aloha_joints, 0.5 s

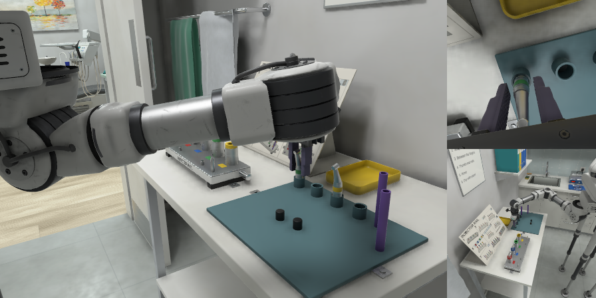R joints 51 99 -91 96 -81 87 55, 771 -22 48, 0 0 -100, -17 -99 0, 32. Torso joints 612. Base. Camera 155 -544 370, 57 76 -32, 79 -61 -5
[0.885, 1.730, -1.597, 1.681, -1.418, 1.527, 0.957, 0.29, 0.612, 0.000, 0.000, 0.000]

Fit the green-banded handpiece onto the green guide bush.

[0.885, 1.733, -1.594, 1.680, -1.415, 1.529, 0.956, 0.09, 0.612, 0.000, 0.000, 0.000]
